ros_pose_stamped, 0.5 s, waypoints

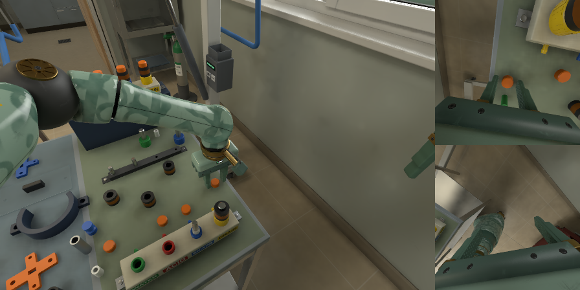R 405 -370 1078, 0 0 -100, -1 -100 0, 110. L 502 43 870, 0 0 -100, -55 84 0, 38. Base. Head 5 45. Camera 152 7 1364, 70 6 -71, 9 -100 0
right_pose: {position: {x: 0.4054, y: -0.3695, z: 1.0785}, orientation: {x: 1.000, y: -0.003, z: -0.001, w: 0.000}}
right_gripper: {position: 0.1100}
left_pose: {position: {x: 0.5022, y: 0.0432, z: 0.8700}, orientation: {x: 0.285, y: -0.959, z: -0.001, w: 0.000}}
left_gripper: {position: 0.0384}
base: {forward: 0.0000, left: 0.0000, turn_left: 0.000}
head: {pan: 0.087, tilt: 0.785}

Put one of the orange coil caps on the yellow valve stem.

right_pose: {position: {x: 0.4052, y: -0.3694, z: 1.0788}, orientation: {x: 1.000, y: -0.003, z: -0.001, w: 0.000}}
left_pose: {position: {x: 0.5019, y: 0.0430, z: 0.8646}, orientation: {x: 0.285, y: -0.959, z: 0.001, w: -0.001}}
left_gripper: {position: 0.0134}
